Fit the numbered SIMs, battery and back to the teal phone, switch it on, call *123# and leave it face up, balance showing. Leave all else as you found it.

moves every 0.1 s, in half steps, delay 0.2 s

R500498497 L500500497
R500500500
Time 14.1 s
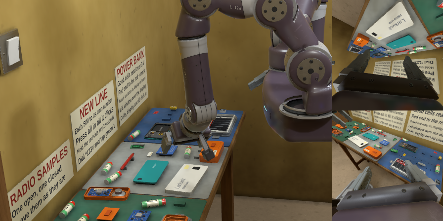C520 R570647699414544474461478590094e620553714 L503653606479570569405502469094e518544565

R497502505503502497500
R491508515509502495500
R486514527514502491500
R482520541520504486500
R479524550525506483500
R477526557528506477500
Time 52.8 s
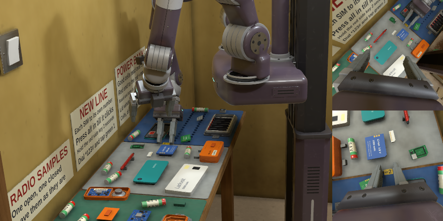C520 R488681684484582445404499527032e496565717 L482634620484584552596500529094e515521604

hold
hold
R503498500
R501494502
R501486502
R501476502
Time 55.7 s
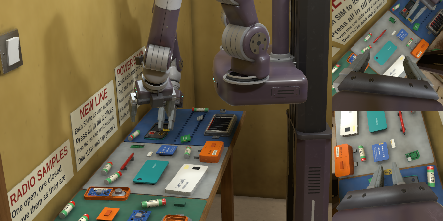C520 R490669685484582445404500529025e503553717 L482634622486584552596499527094e516521604

B459511456
B473507470
hold
R487504504
hold
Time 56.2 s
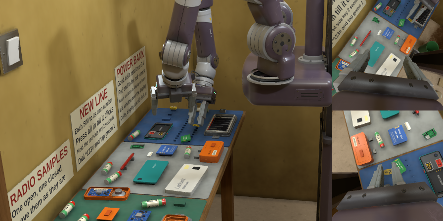C520 R515668689474582449410499543025e531553720 L498633627493584554599501512094e526521606

hold
hold
hold
hold
hold
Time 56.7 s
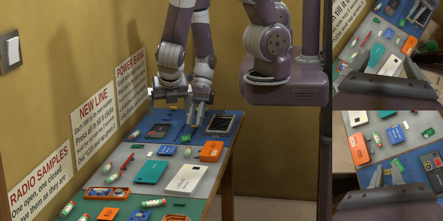C520 R513669690475582448410500543025e531553720 L496634628494584554599500512094e525521606

hold
hold
R499500501504506496500
R493500504510512490500
R482502510518524484500
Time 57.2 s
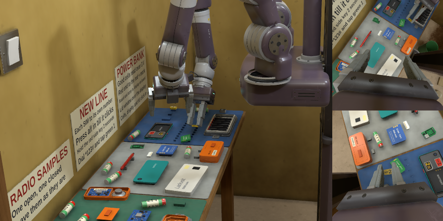C520 R513669690475582449410500543025e531553720 L496634628494584554599500512094e525521606

R473504513524534478500
R469506518526542475500
R466506520528548480500
R464504521527552487500
R464504523524554492500
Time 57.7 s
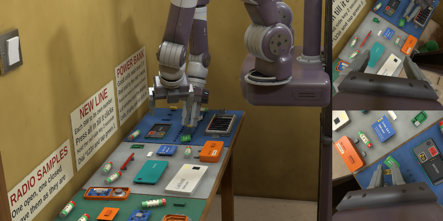C520 R508670693479592468423505564025e530548712 L496634628494584554599500512094e525521606

R464504523520556500500
R465504525516558507500e583540491 Le499500499
R469502523509556514500
R467502526507554518500
R472502523503546520500e537534499
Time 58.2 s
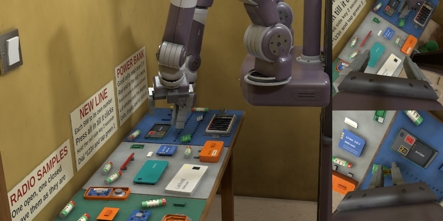C520 R498672698476597497464494593025e538552705 L496634628494584554599500512094e525521606

R478502520500538523500e504514496
R480502515498532523500e496508493
R483504514495532526500e497510494
R482502516492532528500e496512496 Le504500501
R485500513491528527500e494512494
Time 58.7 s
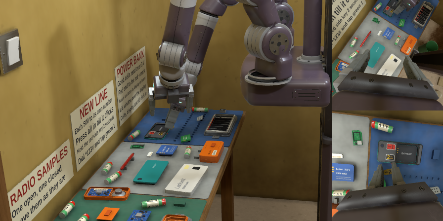C520 R491672703461591511504490599025e547560704 L496634628494584554599500512094e525521606

R489500509492522523500e496510496
R493500504493514516500e497510497
Re499506499
R503498503
hold
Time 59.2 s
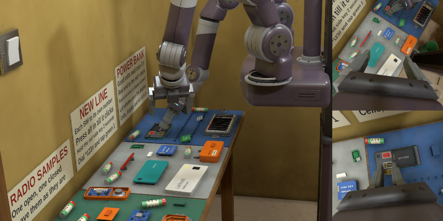C520 R487673706445582515527500596025e546562704 L496634628494584554599500512094e525521606

hold
R501498501
hold
hold
hold
hold
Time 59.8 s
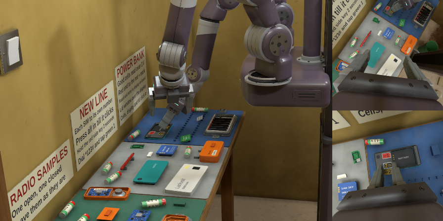C520 R486673706445582515527500596025e546562704 L496634628494584554599500512094e525521606

hold
R503500503
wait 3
R494502503
R487508504501500501500
R480516506e472516501
R479518507e466516501
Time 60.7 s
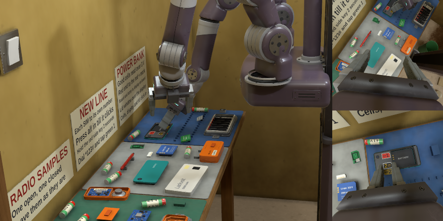C520 R486673707445582515527500596025e545563704 L496634628494584554599500512094e525521606

R485516507e473514502
R494510503
R501502501
hold
hold
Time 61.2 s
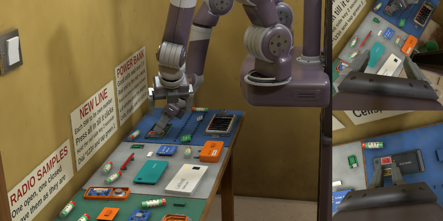C520 R481678708445582516527500596025e539567704 L496634628494584554599500512094e525521606

hold
hold
R500502500
R500504500
R501502499
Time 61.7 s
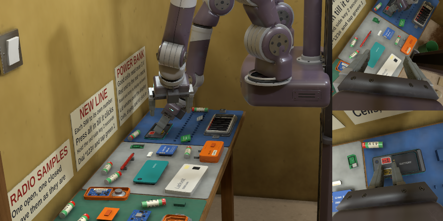C520 R482678708445582516527500596025e539567704 L496634628494584554599500512094e525521606

R503502500500500500506
hold
hold
hold
hold
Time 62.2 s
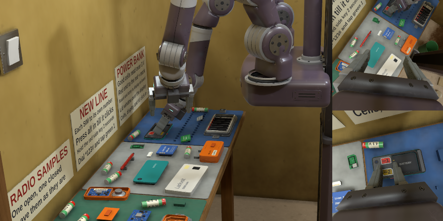C520 R481678708444581516527500596031e539567704 L496634628494584554599500512094e525521606

hold
R501494501
R501486501
R501486501
hold
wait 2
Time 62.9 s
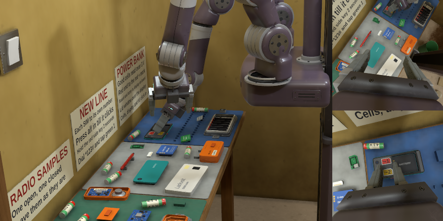C520 R481676708445582516527500596031e539566704 L496634628494584554599500512094e525521606

R500500500500500500469
hold
hold
hold
R501498499
R501500499
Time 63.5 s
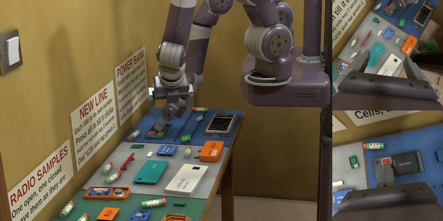C520 R481677707445582516527500596000e539566704 L496634628494584554599500512094e525521606

R501506499
R501510499
R503510500
R501508501
R503508503
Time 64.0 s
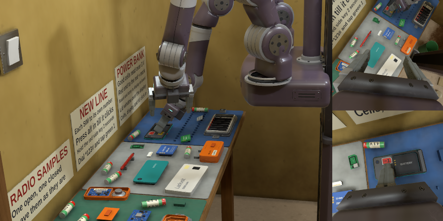C520 R481678707445582516527500596000e539567703 L496634628494584554599500512094e525521606

hold
hold
hold
R503496503 L499508513500502500476
R504486501 L498520526500506500500
R501476501499498499500 L497536544500510500500
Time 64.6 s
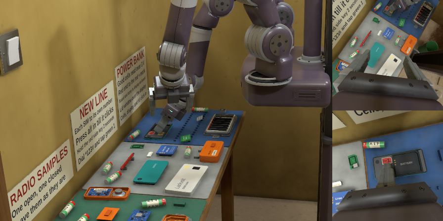C520 R481678707444581516527500596000e539568703 L496634628494584554599500512094e525521606

R504472504500496497540 L496550559501514501500
R513466512498492490540 L494562572501518501500
R524462521497484480540 L496568576503518500500
R540462533494472469540 L496568579503518500500
R553466543494464466528 L496566576503518503500
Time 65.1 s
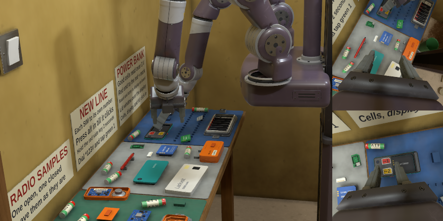C520 R483672708448584513523499597054e540561705 L495647642501584555600499499070e514530612

R553472543495466476500 L497556567503514503500
R549478539497472489500 L498542551501510501500
R543478533496474496500e550492529 L498536542501510501500
R543478530496474499500e525478529 L498536540501510501500e485540533
R540478533496472504500e519472529 L494534538501508501500e492538531
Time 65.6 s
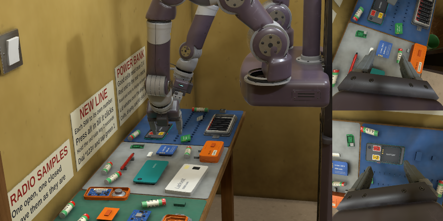C520 R494664719464593498495501600086e551552716 L493662659509583556599499486070e503545624

R543478533496472507500e527478529 L495532537501508501500
R545474534496472510500e530480526 L498530537501508501500
R555470541495466511500 L499528533501508501500
R569464552495456514500 L499524527501506501500
R575460555495452517500 L499516518501504501500
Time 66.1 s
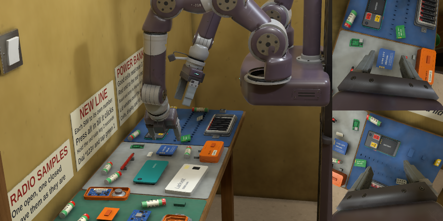C520 R506658728461591485470503595086e560546723 L493671669513582556597500477070e499555633

R573460554493454516500
R562468543495462511500
R546478530496474507500
R527488515497486503500
R511494505499494501500
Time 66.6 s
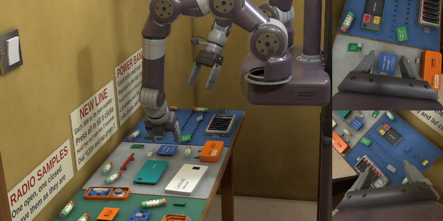C520 R523649741459584466436500577086e569540734 L492674672514582556597500475070e498559636

hold
hold
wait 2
R500500497
Re465472539
hold
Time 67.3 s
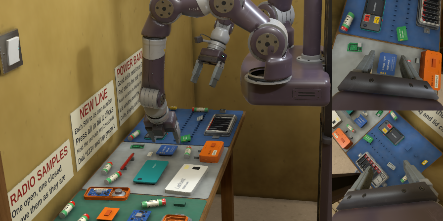C520 R525648742459584463433500574086e570540737 L492674672514582556597500475070e498559636

hold
L503506494499500501495
L505512489499502501500
L507518487
L505522491
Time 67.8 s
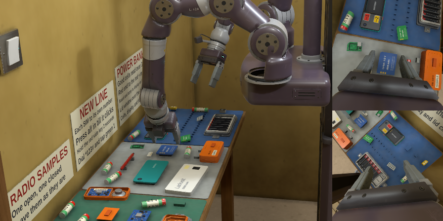C520 R525648742459584463433500574086e570540737 L492675671514582555597501475065e498559636

L503518494
L500512497500500500500
hold
hold
hold
